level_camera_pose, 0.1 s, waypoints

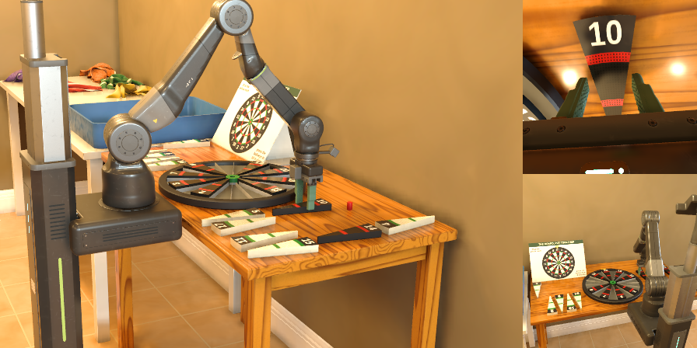R 138 675 2064, 0 100 0, 47 0 -88, 54. Base. Camera 700, 1 28 96, 100 -2 0
R534669766500600500547500412054 B500500500

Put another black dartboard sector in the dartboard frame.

R534668766500600500546500411031 B500499500
